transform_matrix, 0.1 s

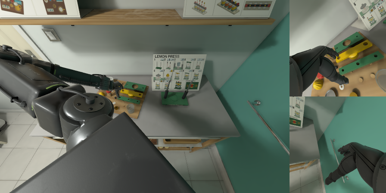R 520 -229 406, 0 0 -100, 100 0 0, 81, tips 13 -10 103, 18 89 104, 3 90 105, -11 90 102, -24 88 86. L 273 514 125, 5 -10 -99, -74 -67 3, 71, tips 12 2 104, 20 -81 105, 6 -81 105, -8 -34 55, -18 -33 49. Base. Head 48 52. Camera 102 57 660, 41 46 -79, 74 -67 0
right matrix: 0.000 1.000 -0.002 0.520 1.000 0.000 0.000 -0.229 0.000 -0.002 -1.000 0.406; gripper: 0.081; thumb: 0.013 -0.010 0.103; index: 0.018 0.089 0.104; middle: 0.003 0.090 0.105; ring: -0.011 0.090 0.102; little: -0.024 0.088 0.086
left matrix: 0.670 -0.741 0.054 0.273 -0.734 -0.671 -0.102 0.514 0.112 0.029 -0.993 0.125; gripper: 0.071; thumb: 0.012 0.002 0.104; index: 0.020 -0.081 0.105; middle: 0.006 -0.081 0.105; ring: -0.008 -0.034 0.055; little: -0.018 -0.033 0.049
base: 0.000 0.000 0.000
head: 0.838 0.908

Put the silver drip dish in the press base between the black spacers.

right matrix: 0.000 1.000 0.000 0.520 1.000 0.000 0.000 -0.229 0.000 0.000 -1.000 0.406
left matrix: 0.746 -0.665 0.028 0.218 -0.663 -0.746 -0.057 0.548 0.059 0.024 -0.998 0.120; little: -0.017 -0.033 0.050
